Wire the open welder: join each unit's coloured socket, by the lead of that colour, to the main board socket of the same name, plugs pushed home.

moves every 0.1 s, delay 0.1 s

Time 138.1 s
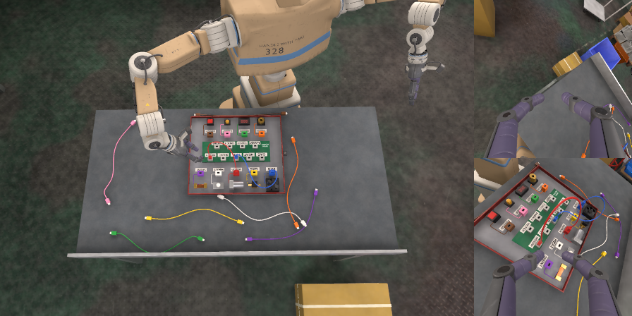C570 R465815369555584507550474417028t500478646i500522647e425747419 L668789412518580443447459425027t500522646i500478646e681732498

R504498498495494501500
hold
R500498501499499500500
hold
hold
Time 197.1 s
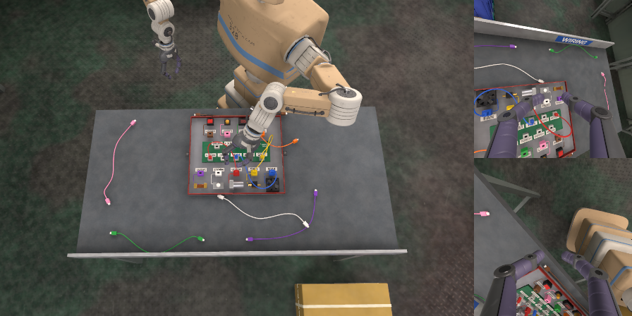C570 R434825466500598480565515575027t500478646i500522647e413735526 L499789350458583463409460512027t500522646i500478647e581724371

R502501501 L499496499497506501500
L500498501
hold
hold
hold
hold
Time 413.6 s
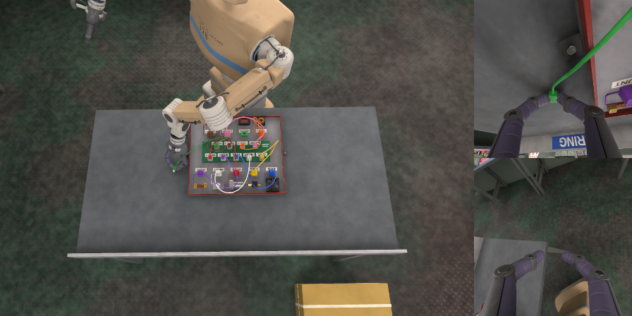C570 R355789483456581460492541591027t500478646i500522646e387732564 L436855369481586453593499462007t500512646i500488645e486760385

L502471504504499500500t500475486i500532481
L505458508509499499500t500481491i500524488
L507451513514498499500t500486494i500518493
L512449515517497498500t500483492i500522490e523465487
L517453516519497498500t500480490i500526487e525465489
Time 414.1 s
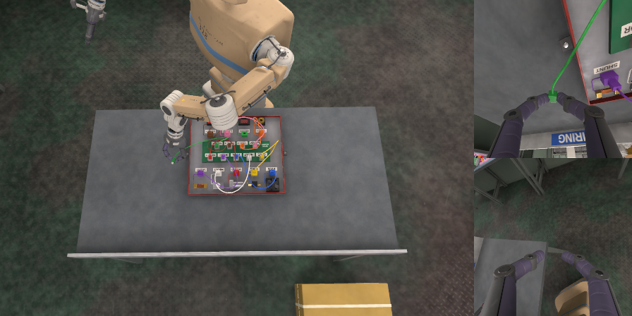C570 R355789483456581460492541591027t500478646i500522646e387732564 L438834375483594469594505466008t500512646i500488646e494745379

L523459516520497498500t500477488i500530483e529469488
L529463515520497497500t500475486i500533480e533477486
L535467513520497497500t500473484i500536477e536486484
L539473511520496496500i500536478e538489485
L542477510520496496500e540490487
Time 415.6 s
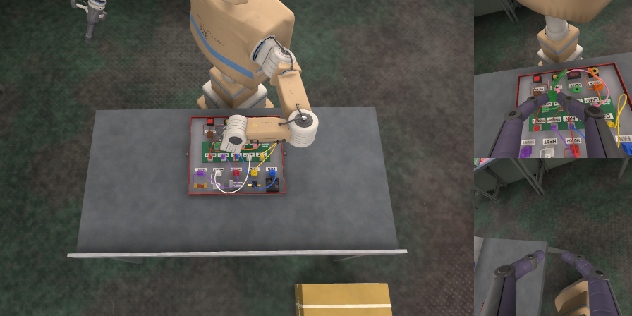C570 R355789483456581460492541591027t500478646i500522646e387732564 L498812396492575565599511499007t500512646i500488645e557748364

L532534515518495495500
L526543515517494496500t500476487i500533481
L520546514515494497500t500480490i500528486
L514541511512495498500t500482491i500524488
L510531508508496498500t500480490i500528486
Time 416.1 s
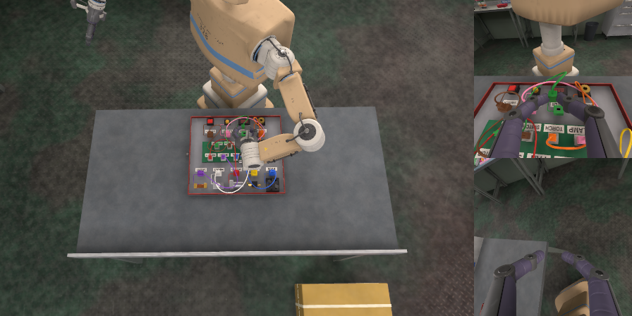C570 R355788483456581460492541591027t500478646i500522646e387732564 L510833404489553584599503511008t500512646i500488646e561762364

L505516505t500477488i500531482
L502505502500499500500t500475486i500535479
Lt500480490i500528486
Lt500486494i500519492
L500498501500500500500t500487495i500517493
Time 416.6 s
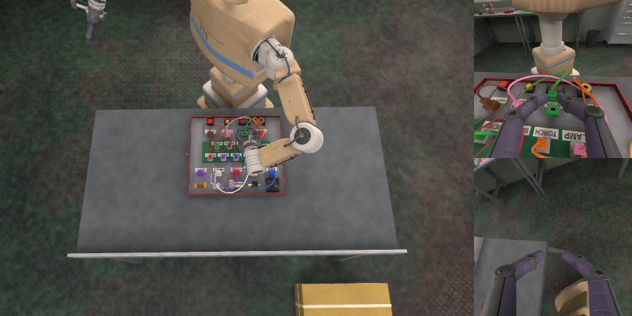C570 R355788483456581460492541591027t500478646i500522646e387732564 L512838404487550585599502514008t500512646i500488646e561764364

hold
L500504499
L500513496499501500500
L499516496498502499500
L499512500
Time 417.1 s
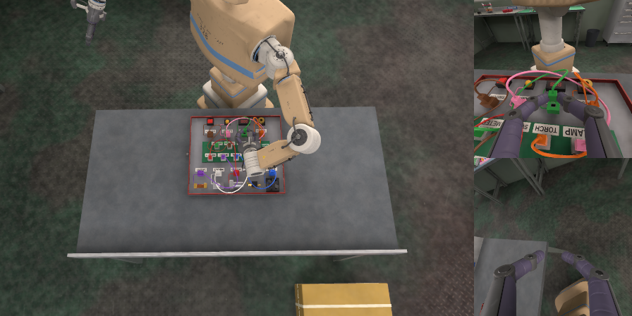C570 R355789483456581460492541591027t500478646i500522646e387732564 L511842403489551585599501512008t500512646i500487646e557766363

L500508504
L500505504
L500503503
L500503503
L500503502
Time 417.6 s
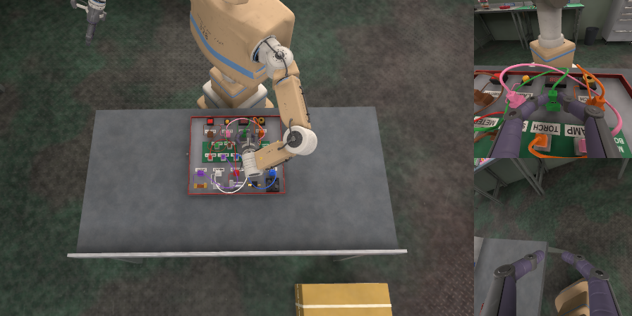C570 R355788483456581460492541591027t500478646i500522646e387732564 L511846404489552585599501512008t500512646i500487646e556767363

L501504501
L501505501
L501506502t500483492i500522490
L500507502t500481490i500525487
L500507502t500478489i500529485
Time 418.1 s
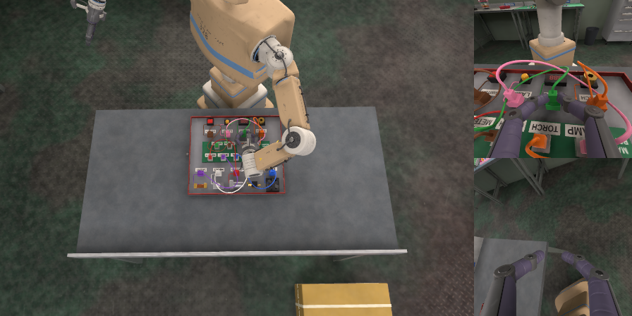C570 R355789483456581460492541591027t500478646i500522646e387732564 L511848404490551585599501512008t500512646i500488646e554769362

L501506502t500476487i500532482
L501505501t500474485i500535479
Lt500473484i500536477
Li500536478
hold
L501503501t500478488i500532482
L502500501t500496496i500511494
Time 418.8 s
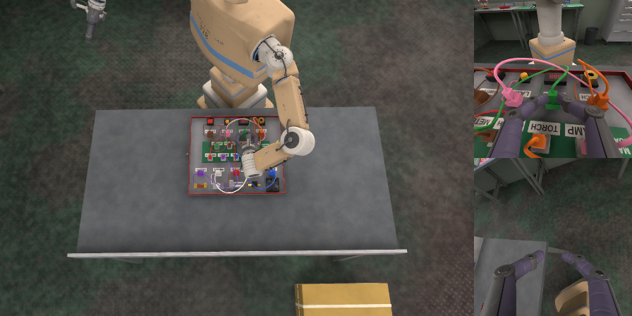C570 R355789483456581460492541591027t500478646i500522646e387732563 L511849405490551585599501512007t500511645i500488645e554769362

L503499501t500519500i500484501
L503498501t500525501i500474501
Lt500529501i500471501
Lt500522500i500482501
L501492497t500514499i500493500
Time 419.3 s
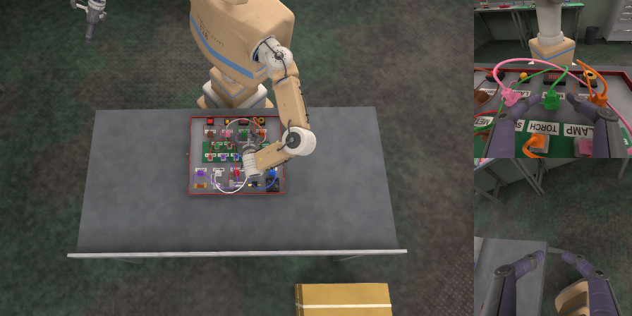C570 R355788483456581460492541591027t500478646i500522646e387732564 L512848405490552585599501512050t500534646i500468646e555769363

L502481490498500500500i500500501
L503469482494500500500t500502499i500501500
L503459477489500499500t500494500
L503453477484500498500t500492501
L503451482482500498500t500492501
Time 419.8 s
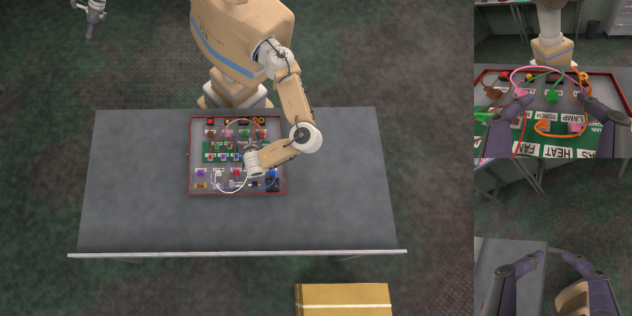C570 R355788483456581460492541591027t500478646i500522646e387732564 L513834396489562578599502512066t500545645i500462647e564759365

L500455487483503499500e509475505
L495463491484507502500e497473503
L491472493487511505500e491477500
L489482495490513507500e487478500
L488489496491515508500
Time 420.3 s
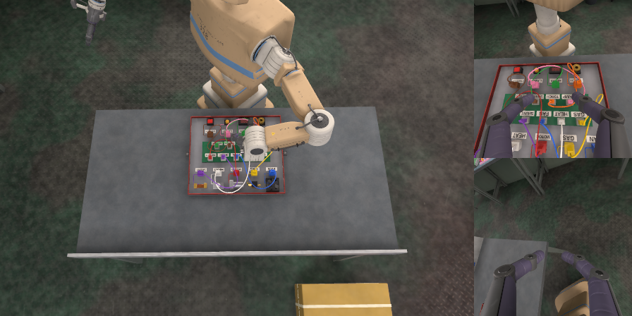C570 R355788483456581460492541591027t500478646i500522646e387732563 L511816389493581558600508500060t500539646i500462647e565747366

L487492496492516508500
L488494496493516508500
L488495495493515508500
L488495495493516508500
L489495495493516508500
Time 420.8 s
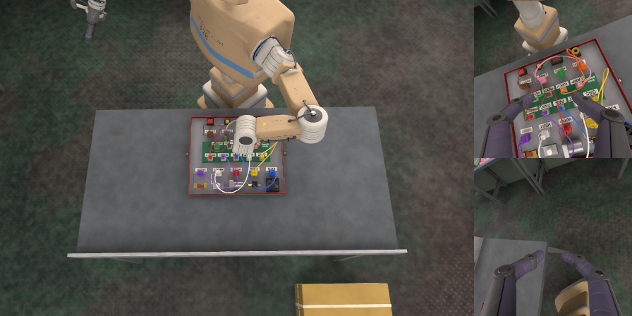C570 R355789483456581460492541591027t500478646i500522646e387732563 L504813385496588547593520470060t500539646i500462647e559741366

L490495495493516508500
L491494494493516507500
L492494494493516507500
L492495494493516507500
L493496494493516506500
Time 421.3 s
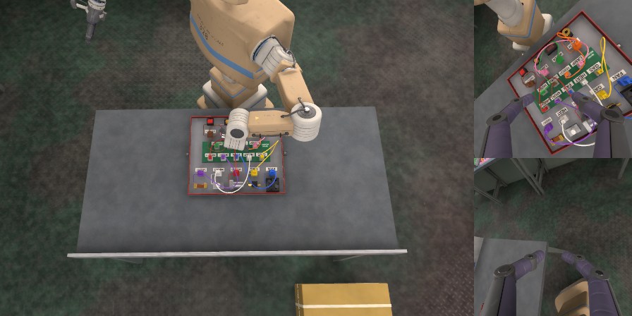C570 R355789483456581460492541591027t500478646i500522646e387732564 L498811381496593536576526441060t500539646i500462647e554737366

L494495493492516506500e491488503
L494495493492517506500
L494495493493517506500
L494496493493516505500
L494496493492516505500
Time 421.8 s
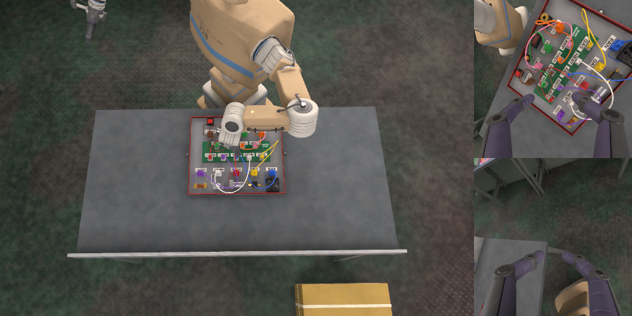C570 R355789483456581460492541591027t500478646i500522646e387732564 L494809377496597525551524417060t500539646i500462647e551732367

L495496493492517505500
L496496492492517505500
L496496492493517505500
L495496492493517504500
L495496492492517504500
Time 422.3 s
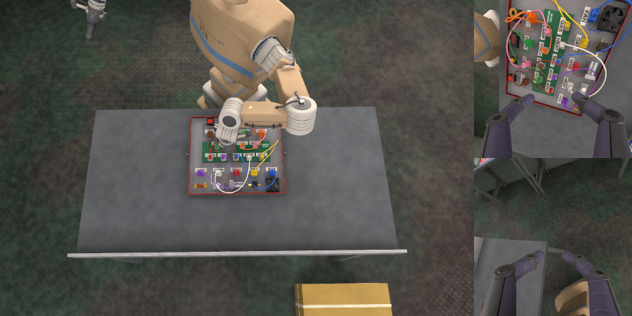C570 R355789483456581460492541591027t500478646i500522646e387732564 L491807372493599513520514403060t500539646i500462647e550730368

L496496492492517504500
L496496492492517505500
L496496493493516504500
L496496492493517504500e500496502
L496496492492517504500
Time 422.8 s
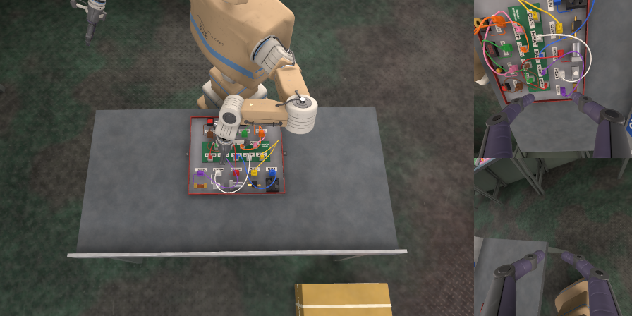C570 R355789483456581460492541591027t500478646i500522646e387732564 L488806367488599502488501401060t500539646i500462647e550729369

L496496492492517504500
L496496493492516504500
L495496493492517504500
L496496493492517504500
L496496492492517504500
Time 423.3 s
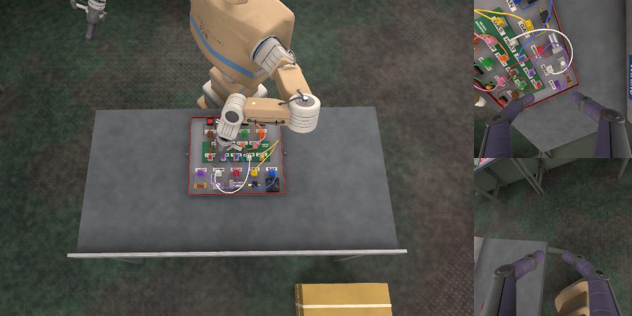C570 R355789483456581460492541591027t500478646i500522646e387732564 L485805362480598493458485410060t500539646i500462647e553730369

L496496493492517504500
L496496493492517503500
L496496493492516503500
L496496493492515504500
L497497495494512503500
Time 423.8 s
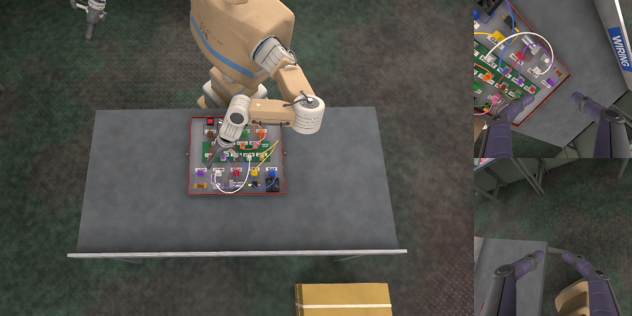C570 R355789483456581460492541591027t500478646i500522646e387732564 L482803358471595486434470431060t500539646i500462647e557732369

L498498497496508502500
hold
hold
hold
hold
hold
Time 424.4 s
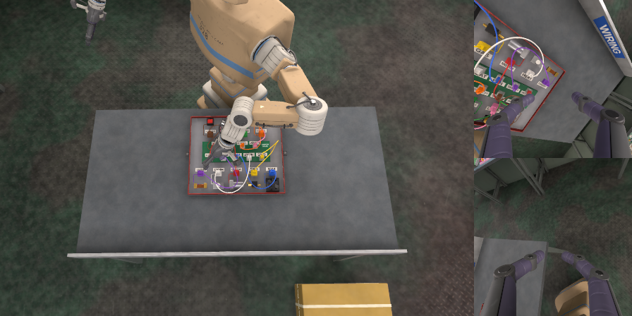C570 R355789483456581460492541591027t500478646i500522646e387732564 L481803356467593485429465439060t500539646i500462647e558733368

L501498502
hold
hold
hold
hold
hold
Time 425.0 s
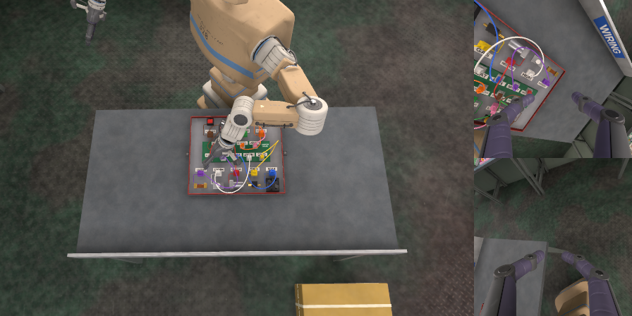C570 R355789483456581460492541591027t500478646i500522646e387732564 L481802357467593485429465439060t500539646i500462647e558733368

hold
hold
hold
hold
hold
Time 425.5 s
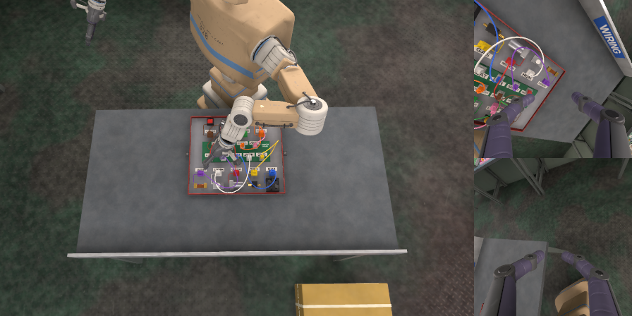C570 R355789483456581460492541591027t500478646i500522646e387732564 L481802357467593485429465439060t500539646i500462647e558733368

done
